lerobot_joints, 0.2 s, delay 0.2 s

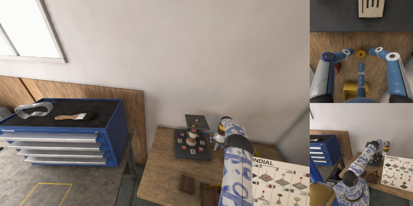R joints 16 65 2 51 -2 64 10, 661 -167 31, -1 -1 -100, 91 -41 -1, 43, tips 0 -30 147, 26 15 146, -26 15 146. Torso joints 575. Base. Camera 27 172 771, 82 19 -53, 23 -97 0
{"j1.pos": 15.9, "j2.pos": 65.2, "j3.pos": 1.6, "j4.pos": 51.2, "j5.pos": -2.3, "j6.pos": 64.3, "j7.pos": 9.9, "grip.pos": 30, "thumb_x.pos": 0.0, "thumb_y.pos": -29.5, "thumb_z.pos": 146.8, "index_x.pos": 25.7, "index_y.pos": 14.6, "index_z.pos": 146.4, "middle_x.pos": -25.7, "middle_y.pos": 14.7, "middle_z.pos": 146.3, "t1.pos": 575.3, "forward.pos": 0.0, "left.pos": 0.0, "turn_left.pos": 0.0}

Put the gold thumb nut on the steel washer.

{"j1.pos": 15.8, "j2.pos": 66.3, "j3.pos": 1.4, "j4.pos": 52.1, "j5.pos": -2.4, "j6.pos": 61.9, "j7.pos": 10.1, "grip.pos": 31, "thumb_x.pos": 0.0, "thumb_y.pos": -29.8, "thumb_z.pos": 146.9, "index_x.pos": 26.0, "index_y.pos": 14.7, "index_z.pos": 146.5, "middle_x.pos": -26.0, "middle_y.pos": 14.8, "middle_z.pos": 146.4, "t1.pos": 575.3, "forward.pos": 0.1, "left.pos": 0.1, "turn_left.pos": 0.0}
